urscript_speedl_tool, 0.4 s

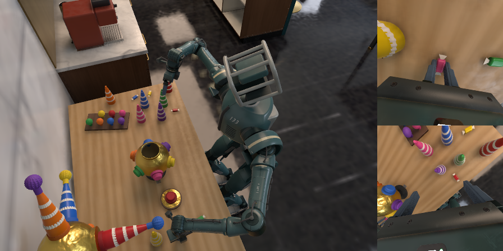R -128 1065 1041, -24 97 -8, 29 15 95, 110. L -51 1321 302, 0 100 0, 91 0 41, 19. Base. Camera 1334, -1 81 59, 100 1 0

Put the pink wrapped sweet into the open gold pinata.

speedl(in_tool([0.000, 0.000, 0.000, 0.00, 0.00, 0.00]), a=5) # right
rq_move(0) # right
speedl(in_tool([0.018, 0.000, -0.126, -0.01, 0.00, 0.00]), a=5) # left
rq_move(219) # left
set_base([0.000, 0.000, 0.000])
